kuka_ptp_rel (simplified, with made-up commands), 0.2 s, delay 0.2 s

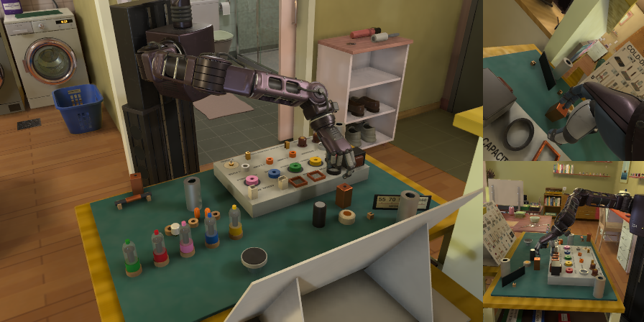R joints 98 22 -115 75 64 -64 86, 644 -107 97, 0 0 -100, 93 -36 0, 49, tips 13 9 104, 20 70 105, 5 70 105, -8 34 56, -18 32 50. Torso joints 611. Base. Camera 966 -993 640, -51 71 -49, 83 56 -4

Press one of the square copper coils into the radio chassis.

PTP_REL {A1 -0.56, A2 -0.40, A3 0.22, A4 -1.99, A5 0.28, A6 0.23, A7 -0.77}
